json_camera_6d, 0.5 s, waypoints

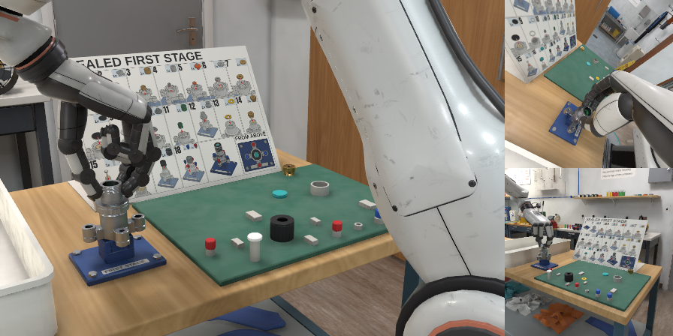R -206 23 797, -2 94 34, 82 -18 54, 23, tips 21 44 176, 34 89 177, 9 88 178, -14 58 83, -30 58 75. Base. Camera 406, 0 -95 -32
{"arm": {"position": [-0.206, 0.023, 0.797], "rotation": [-0.568, -0.287, 0.771, 0.823, -0.179, 0.540], "gripper": 0.023, "thumb": [0.021, 0.044, 0.176], "index": [0.034, 0.089, 0.177], "middle": [0.009, 0.088, 0.178], "ring": [-0.014, 0.058, 0.083], "little": [-0.030, 0.058, 0.075]}, "base": [0.000, 0.000, 0.000]}

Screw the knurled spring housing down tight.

{"arm": {"position": [-0.206, 0.023, 0.797], "rotation": [-0.155, -0.328, 0.932, 0.988, -0.046, 0.148], "gripper": 0.024, "thumb": [0.022, 0.043, 0.176], "index": [0.034, 0.090, 0.178], "middle": [0.008, 0.089, 0.178], "ring": [-0.013, 0.058, 0.082], "little": [-0.031, 0.059, 0.075]}, "base": [0.000, 0.000, 0.000]}
